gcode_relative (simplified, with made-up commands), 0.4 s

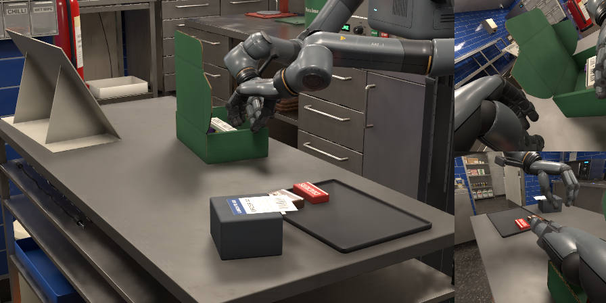R 464 68 920, -48 44 -76, 57 82 11, 28, tips 58 103 74, 33 142 97, 6 153 101, -21 141 102. L 611 237 975, 20 -32 -92, -62 69 -38, 18, tips 17 -28 124, 25 -64 125, 6 -62 124, -14 -62 121. Base. Camera 1141 1725 1404, -29 -91 -30, -95 31 -1

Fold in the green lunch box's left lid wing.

T1 G91 G1 X0.3 Y-0.4 Z-27.0 A0.0 B0.0 C0.0 S27.1
T1 M100 (ring) 0.3 1.9 -2.4
T2 G91 G1 X32.1 Y-5.1 Z0.8 A-5.4 B-8.3 C-11.9 S3.1
T2 M100 (thumb) 0.1 -6.4 0.1
T2 M100 (index) -0.5 5.9 0.0
T2 M100 (middle) 0.0 6.3 0.1
T2 M100 (ring) 1.6 8.0 0.1
